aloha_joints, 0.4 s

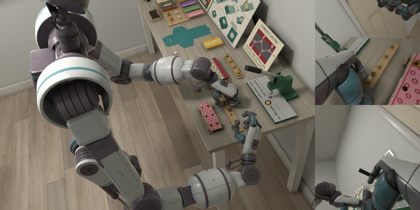R joints 16 21 -10 77 144 -65 -62, 602 -140 125, 0 100 -2, 70 1 71, 11, tips 24 36 134, 26 80 136, 9 55 92. L joints 26 22 -33 104 23 -68 8, 617 43 7, 1 -1 -100, -87 49 -1, 11, tips 25 -36 133, 26 -80 135, 8 -54 93. Torso joints 557. Base. Camera 189 -1028 1293, 6 69 -72, 95 -26 -17
[0.451, 0.377, -0.579, 1.818, 0.399, -1.184, 0.139, 0.09, 0.025, -0.036, 0.133, 0.026, -0.080, 0.135, 0.008, -0.054, 0.093, 0.288, 0.374, -0.170, 1.349, 2.519, -1.140, -1.082, 0.09, 0.024, 0.036, 0.134, 0.026, 0.080, 0.136, 0.009, 0.055, 0.092, 0.557, 0.000, 0.000, 0.000]

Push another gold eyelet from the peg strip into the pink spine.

[0.450, 0.376, -0.580, 1.813, 0.398, -1.178, 0.138, 0.05, 0.024, -0.040, 0.134, 0.026, -0.076, 0.136, 0.008, -0.054, 0.093, 0.289, 0.374, -0.170, 1.348, 2.519, -1.141, -1.082, 0.09, 0.024, 0.036, 0.134, 0.026, 0.080, 0.136, 0.009, 0.054, 0.092, 0.557, 0.000, 0.000, 0.000]
